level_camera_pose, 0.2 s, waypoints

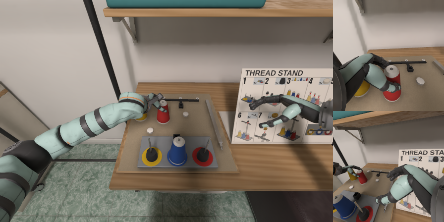R 257 267 251, -76 64 8, 11 0 99, 60, tips 13 3 105, 18 75 105, 3 76 105. L -18 393 423, 63 74 22, 33 0 -94, 50, tips 13 -8 105, 18 -71 106, 3 -71 106. Base. Head 0 31. Camera 1272, 0 71 70, 100 0 0
R564567313424564508511500599060t500500500i500500500m500500500 L495598356563574522533500406050t500500500i500500500m500500500 B500500500 E500500

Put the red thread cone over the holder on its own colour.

Rt500500499i500501501 L495599356563574522533500406042t500493499i500505499m500503499
